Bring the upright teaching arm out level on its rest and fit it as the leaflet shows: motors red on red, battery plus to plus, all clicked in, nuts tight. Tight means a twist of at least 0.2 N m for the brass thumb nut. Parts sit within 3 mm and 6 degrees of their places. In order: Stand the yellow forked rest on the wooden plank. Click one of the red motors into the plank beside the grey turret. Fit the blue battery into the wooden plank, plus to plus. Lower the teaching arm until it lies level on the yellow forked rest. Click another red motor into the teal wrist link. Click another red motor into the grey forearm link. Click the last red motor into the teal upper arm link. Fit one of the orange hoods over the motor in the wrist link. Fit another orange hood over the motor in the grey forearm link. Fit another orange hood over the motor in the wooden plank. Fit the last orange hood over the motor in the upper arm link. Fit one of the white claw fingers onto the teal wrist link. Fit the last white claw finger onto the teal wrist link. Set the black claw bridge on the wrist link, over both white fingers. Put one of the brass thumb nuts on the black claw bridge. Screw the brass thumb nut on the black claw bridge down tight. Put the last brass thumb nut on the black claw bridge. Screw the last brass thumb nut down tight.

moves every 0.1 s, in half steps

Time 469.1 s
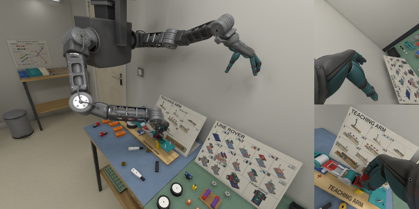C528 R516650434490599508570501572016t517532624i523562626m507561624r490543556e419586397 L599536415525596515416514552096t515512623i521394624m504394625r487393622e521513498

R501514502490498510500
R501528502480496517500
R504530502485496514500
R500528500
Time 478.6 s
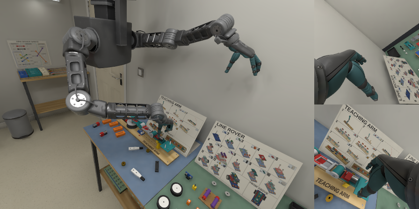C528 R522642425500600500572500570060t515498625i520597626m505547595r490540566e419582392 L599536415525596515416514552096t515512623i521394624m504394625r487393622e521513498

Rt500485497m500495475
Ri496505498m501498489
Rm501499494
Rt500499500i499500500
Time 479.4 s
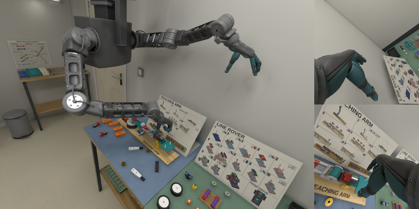C528 R522643426504600493586500552047t515504625i515589626m507543574r490540566e415585393 L599536415525596515416514552096t515512623i521394624m504394625r487393622e521513498

R498506517484554492500t500506500i500494500m500500499
R499506516482554493500t500503500i500498500m499500500
R499506516481556494500t500508500i500493500m500500499
R498506514480556497500t500500499i500500499m500500501
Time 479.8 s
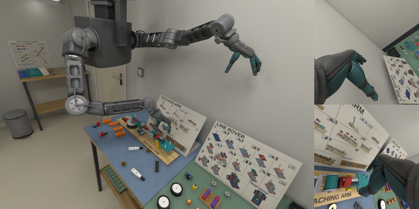C528 R521644429503598480599500515038t515511625i515584626m506543574r490540566e411592403 L599536415525596515416514552096t515512623i521394624m504394625r487393622e521513498

R499506516480554497500t500507500i500491500m500500499r500500499
R501508514480554500500t500497500i500503500m500500501r500500501
R501508514480556503500t500497500i500503500r500500501
R501508514481556504500
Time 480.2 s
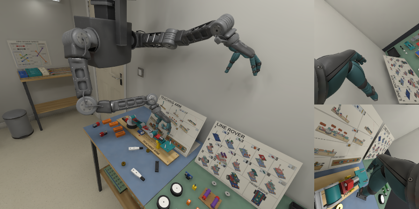C528 R521645431494595470598500481039t515510625i515584626m506543574r490540566e414599417 L599536415525596515416514552096t515512623i521394624m504394625r487393622e521513498

R501508514480554507500
R501510514482554509500
R504508515483554510500
R502508513484554512500e575482553
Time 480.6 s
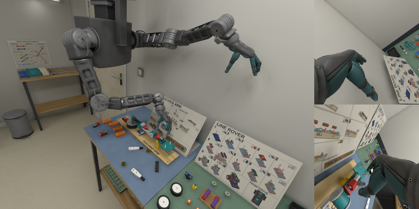C528 R520647434474590464581500441042t515508624i515586625m506543575r490541566e425600432 L599536415525596515416514552096t515512623i521394624m504394625r487393622e521513498

R502504509486544511500e570476530
R501502504492524506500e541484511
hold
hold
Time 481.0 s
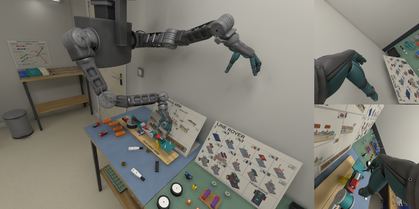C528 R520647435465587465571500430042t515508624i515586625m506543575r490541566e434597436 L599536415525596515416514552096t515512623i521394624m504394625r487393622e521513498

hold
R500512497e507496492
R499526498500500503500e512492486
R498532497e513492488
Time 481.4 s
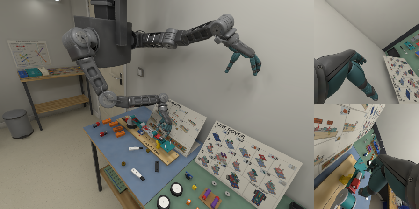C528 R520651435464586464571500430042t515508624i515586625m506543575r490541566e435596435 L599536415525596515416514552096t515512623i521394624m504394625r487393622e521513498

R497528500e510494493
R500524500e508494494
R500522500e508496494
R500522500500502500500e509496496
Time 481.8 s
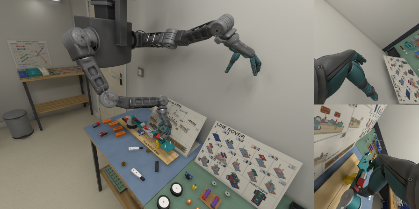C528 R520655435464586465571500430042t515508624i515586625m506543575r490541566e437595433 L599536415525596515416514552096t515512623i521394624m504394625r487393622e522513498

R500520500e509496496
R501512502e505496496
hold
hold
hold
